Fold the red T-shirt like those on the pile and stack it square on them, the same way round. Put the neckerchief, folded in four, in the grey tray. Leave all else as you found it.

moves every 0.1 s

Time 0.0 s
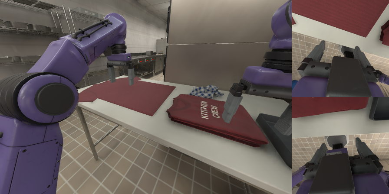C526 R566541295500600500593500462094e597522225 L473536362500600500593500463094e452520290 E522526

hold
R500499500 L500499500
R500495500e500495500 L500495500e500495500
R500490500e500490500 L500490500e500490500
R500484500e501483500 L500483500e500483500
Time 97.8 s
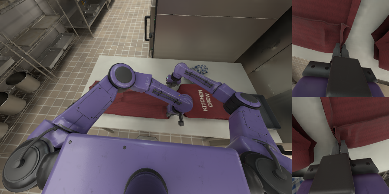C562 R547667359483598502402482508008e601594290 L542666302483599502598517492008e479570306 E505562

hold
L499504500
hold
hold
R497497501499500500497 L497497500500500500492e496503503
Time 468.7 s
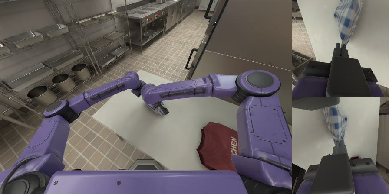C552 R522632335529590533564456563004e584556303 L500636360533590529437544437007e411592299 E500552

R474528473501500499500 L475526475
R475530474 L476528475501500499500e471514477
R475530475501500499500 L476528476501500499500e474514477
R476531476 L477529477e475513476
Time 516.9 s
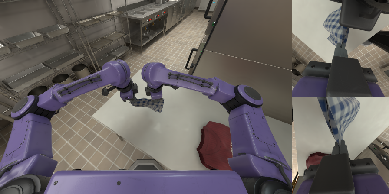C552 R517610330514598516490485598007e590572304 L486605327517597516509515402002e399578297 E500552

R497502537e488507504 L496502536
L497502526
hold
hold
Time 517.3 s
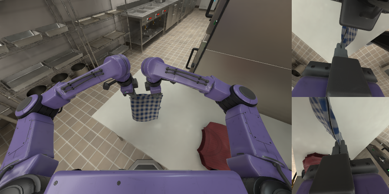C552 R516610337514598514490487599007e587573302 L485606334517597514509513401002e402578295 E500552

hold
hold
hold
hold
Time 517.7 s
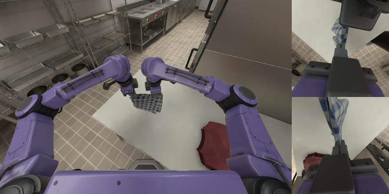C552 R516610338514598515490486599007e587573304 L485605334517597515509514401002e401578297 E500552

hold
hold
hold
R500499500
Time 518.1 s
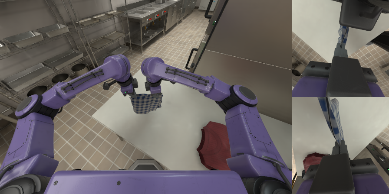C552 R516610338514598515490486599007e587573304 L485605334517597515509514401002e402578297 E500552

L500499500
R500499500
hold
hold
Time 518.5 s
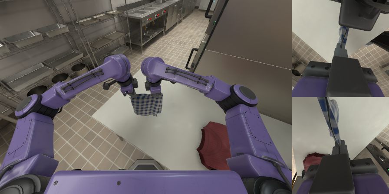C552 R516610337514598515490486599007e587573304 L485605334517597515509513401002e402578297 E500552

L500500499
hold
hold
hold
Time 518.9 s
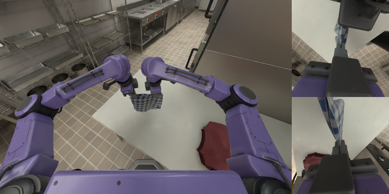C552 R516610337514598515490486599007e587573304 L485605334517597515509514401002e402578297 E500552

hold
hold
hold
hold
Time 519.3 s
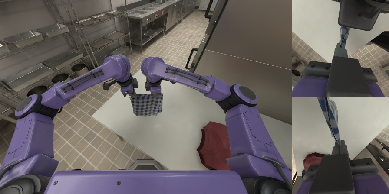C552 R516610337514598515490486599007e587573304 L485605334517597515509514401002e402578297 E500552

hold
hold
hold
hold
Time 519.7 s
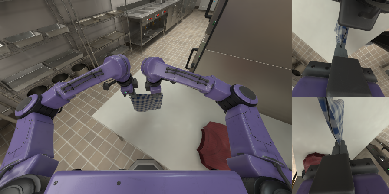C552 R516610337514598515490486599007e587573304 L485605334517597515509514401002e402578297 E500552

hold
hold
hold
hold
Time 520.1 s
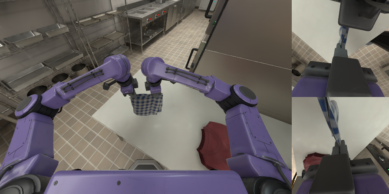C552 R516610337514598515490486599007e587573304 L485605334517597515509514401002e402578297 E500552

hold
hold
hold
hold
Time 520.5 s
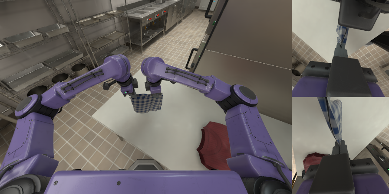C552 R516610337514598515490486599007e587573304 L485605334517597515509514401002e402578297 E500552

hold
hold
hold
hold
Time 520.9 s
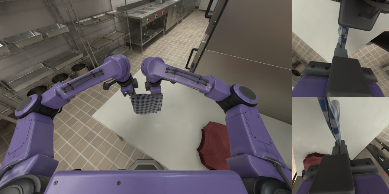C552 R516610337514598515490486599007e587573304 L485605334517597515509514401002e402578297 E500552

hold
hold
hold
hold
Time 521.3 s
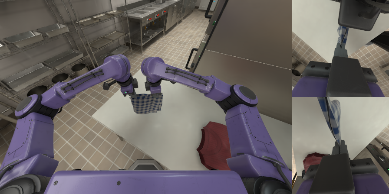C552 R516610337514598515490486599007e587573304 L485605334517597515509514401002e402578297 E500552

hold
hold
hold
hold
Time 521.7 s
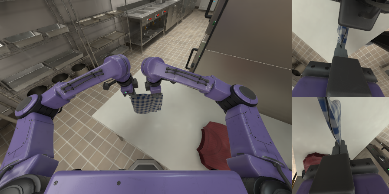C552 R516610337514598515490486599007e587573304 L485605334517597515509514401002e402578297 E500552

hold
R497496495501503500500 L496496498501503500500
R493492489502507500500 L493492497503507500500
R487486482504511500500 L488486494504511500500
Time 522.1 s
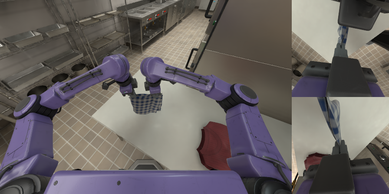C552 R515609336515598515493485599007e586571304 L484604333518597516506515401002e400578296 E500552

R483482477505514500500 L484482492505514500500
R481479475505516500500 L482479491505516500500
R481479474505517500500e484467500 L482479491505516500500
R483480476505516501500 L484481492505515500500
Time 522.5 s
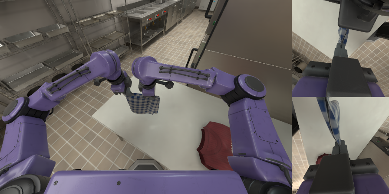C552 R510602328518597519511479597007e582560304 L479598331521596518489521403002e395576292 E500552

R485483478504514501500 L486483493505514500500
R488486482503511500500 L489486494504511500500
R491489486502508500500 L491490495503509501500
R495493492502505500500 L495494497
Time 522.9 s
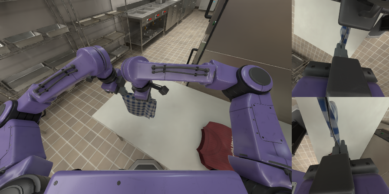C552 R505598322520596520524475594007e577551303 L475593329524595520476525406002e391576289 E500552

R498497497
hold
hold
hold
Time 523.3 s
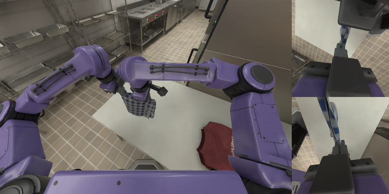C552 R504597321521596521527474593007e576550303 L474592328524595520473526407002e390575288 E500552

hold
hold
L499500500
R500500500 L499500501
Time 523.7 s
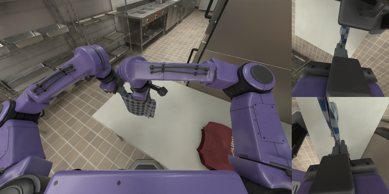C552 R504597321521596521527474593007e577550303 L474592328524595520473526407002e391575288 E500552

hold
hold
R500500500
hold
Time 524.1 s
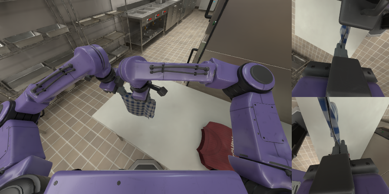C552 R504597321520596521527474593007e576550303 L474592329524595520473526407002e390575288 E500552

L500500500
hold
B499500498
B498500492
B496500484
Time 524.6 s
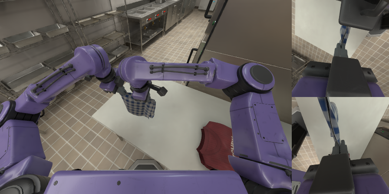C552 R504597321521596521527474593007e576550303 L474592329524595520473526407002e391575288 E500552

B495500476
R502500499 B492500468
B491500461
L501500500500501500500 B489500454
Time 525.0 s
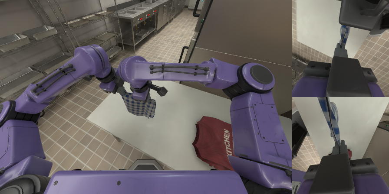C552 R504597321521596521527474593007e576550303 L474592329524595520473526407002e391575288 E500552

B487501447
R501500500 L501500500 B485501441
B484501435
R502499499 B483501431
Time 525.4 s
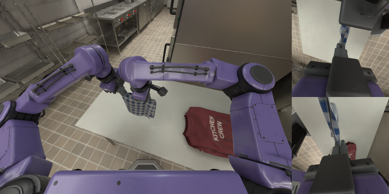C552 R504597321521596521527474593007e577550303 L474592329524595519473526407002e391576288 E500552

B481501425
B480501421
L500499499 B480502416
B479502413
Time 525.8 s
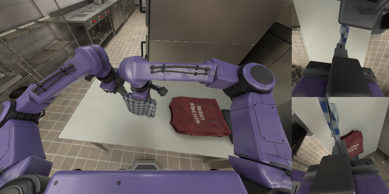C552 R504597321520596521527474593007e577550303 L474592329524595519473526407002e391576288 E500552

B478502411
L500500500 B477502410
B478502408
B478502407
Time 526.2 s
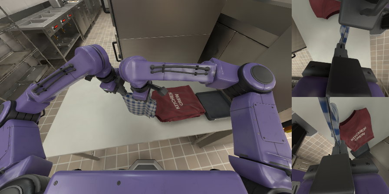C552 R504597321520596521527474593007e577550303 L474592329524595519473526407002e391575288 E500552

B477502408
R501500500 B477502409
B478502411
B479502414
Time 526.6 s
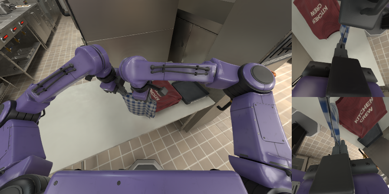C552 R505597321520596521527474593007e577550303 L474592329524595519473526407002e391575289 E500552

B479502417
B480502421
B481502425
B482502430
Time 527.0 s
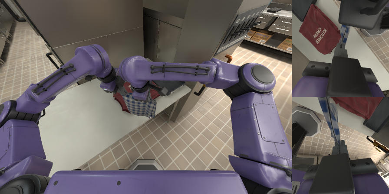C552 R505597321520596521527474593007e577550303 L474592329524595519473526407002e391575289 E500552

R499500500 B484502435
B485502441
R499500500 B487501448
L498500500 B488501454
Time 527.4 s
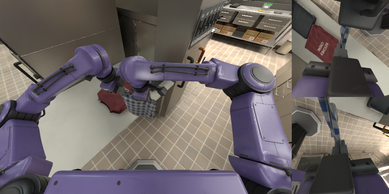C552 R504597321520596521527474593007e578550301 L474592329524595519473526407002e392576290 E500552

B490501460
B492501466
B494501474
L498500501 B495501482
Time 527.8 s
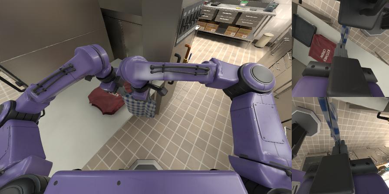C552 R504597321520596521527474593007e576550303 L474592329524595520473526407002e390576289 E500552

R499500501 Le500503500 B497501489
R498500500 L497500500500499500500
L498500500
hold
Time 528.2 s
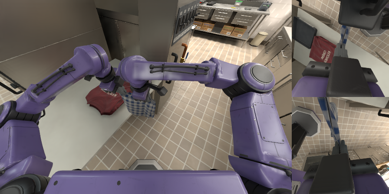C552 R504596321520596521527474593007e576550303 L474592329524595520473526407002e391576289 E500552

R501500500 L500500500500500500500
hold
hold
hold
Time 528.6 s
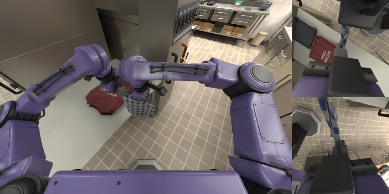C552 R504596321520596521527474593007e576550303 L474592329524595520473526407002e390576288 E500552

hold
R500500500 L500500500 B500500500
hold
hold
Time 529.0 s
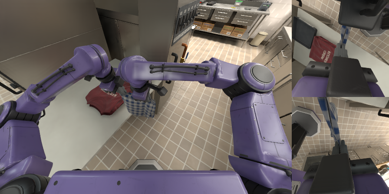C552 R504596321521596521527474593007e576550303 L474592328524595520473526407002e391576288 E500552

hold
B502500500
B509500500
B519500499
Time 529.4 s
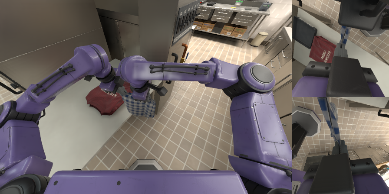C552 R504596321520596521527474593007e576550304 L474592329524595520473526407002e390576289 E500552

B530500496
B540499492
B549499491
B557499492
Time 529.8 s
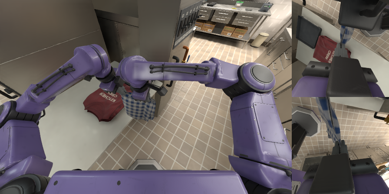C552 R504596321521596521527474593007e577550303 L474592329524595520473526407002e391576289 E500552

B563499494
B568499494
B571499494
B573499495
